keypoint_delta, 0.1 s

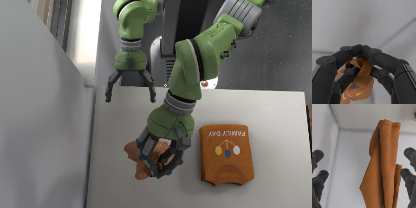R -78 846 243, -4 66 -75, 100 7 2, 121, tips 18 -68 147, 18 68 147, -18 68 147, -18 -69 147. L -3 630 21, -30 63 -72, -94 -33 10, 0, tips 18 2 146, 18 -7 148, -18 -5 147, -18 13 146. Base. Camera 1203, 0 97 25, 100 0 0

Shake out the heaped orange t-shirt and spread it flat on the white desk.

R492514505511520522475521520t500510500i500489500m500489500r500511500 L506523456493491496502494495t501477486i500536476m500533478r500467481
